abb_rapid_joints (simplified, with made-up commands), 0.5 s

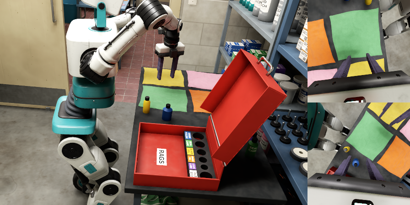R joints 143 16 -126 105 -38 63 -44, 383 -39 207, -1 10 -99, 97 26 2, 60. L joints 99 50 -96 105 -78 84 -49, 443 197 106, -3 -14 -99, -97 23 0, 60. Torso joints 325. Base. Camera 82 -1236 780, 18 84 -51, 98 -16 9
T_ROB_R: MoveAbsJ [142.9,15.9,-126.1,105.5,-38.2,62.8,-44.2], v10, fine, tool0;
T_ROB_R: g_MoveTo 59.9;
T_ROB_L: MoveAbsJ [99.0,50.1,-95.7,105.1,-78.0,84.2,-48.7], v10, fine, tool0;
T_ROB_L: g_MoveTo 60.2;
Set_torso [325.1];
Set_base [0.0,0.0,0.0];

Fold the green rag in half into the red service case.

T_ROB_R: MoveAbsJ [139.7,7.3,-133.8,107.1,-37.5,47.5,-27.1], v200, fine, tool0;
T_ROB_L: MoveAbsJ [98.3,50.3,-96.1,105.4,-78.7,83.4,-48.7], v20, fine, tool0;
Set_torso [324.2];
Set_base [0.1,0.0,0.0];
